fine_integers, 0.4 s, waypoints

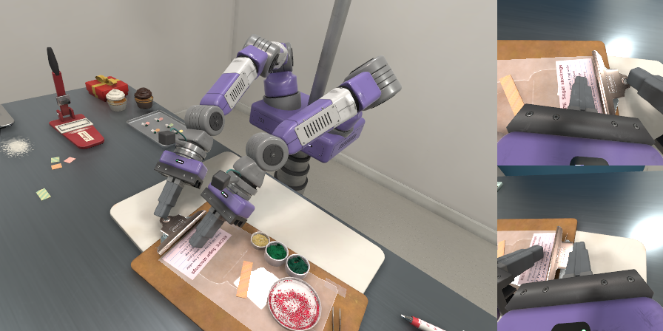R 756 104 52, 75 29 -59, 36 -93 0, 0. L 740 201 35, 71 -7 -70, -10 -99 0, 0. Camera 971 472 499, -64 -48 -60, -67 74 12
75590,10428,5234,-26196,-4844,-13233,0,73985,20075,3528,28623,-1517,11937,0

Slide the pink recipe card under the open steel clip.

75447,10427,3872,-26402,-4928,-12874,11,74137,20126,3335,28638,-1513,11904,0
